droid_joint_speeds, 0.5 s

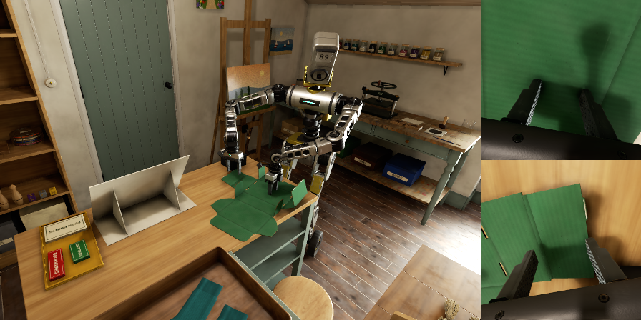R joints 66 47 -83 84 79 -73 39, 485 -250 51, 1 10 -99, -5 -99 -10, 63. L joints 71 5 -99 63 78 -72 -31, 478 -4 15, 0 0 -100, -100 5 0, 50. Torso joints 458. Base. Camera 1580 475 845, -74 -46 -48, -55 84 4

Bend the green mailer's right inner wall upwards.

[-0.15, 0.03, 0.02, -0.20, 0.06, 0.18, -0.26, 0.68, 0.00, -0.01, 0.00, -0.01, 0.00, 0.00, -0.01, 0.54, 0.000, 0.000, 0.000, 0.000]
